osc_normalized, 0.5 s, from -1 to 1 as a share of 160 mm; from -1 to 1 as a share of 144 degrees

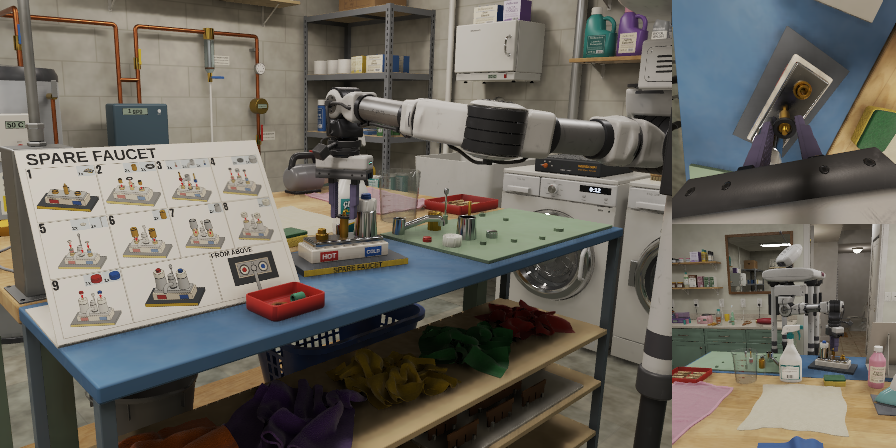R 677 393 971, 0 0 -100, 81 59 0, 31. Base. Camera -339 1082 1208, 82 -54 -21, -55 -84 1

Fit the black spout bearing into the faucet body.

[-0.001, 0.001, -0.070, 0.000, 0.000, 0.000, 1.00, 0.000, 0.000, 0.000]
